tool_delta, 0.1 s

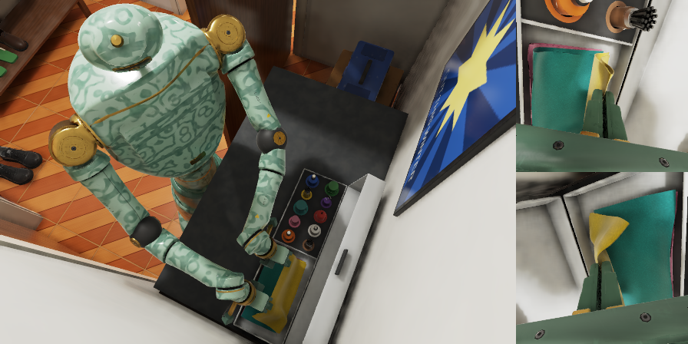R -24 1196 20, 47 85 -23, -77 52 36, 2. L 37 1196 150, 47 86 -22, 78 -52 -36, 2. Base. Camera 1299, -4 93 36, 100 5 0

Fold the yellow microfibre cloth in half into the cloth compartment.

R500518501495500500501 L500481501504500500501 B500500500
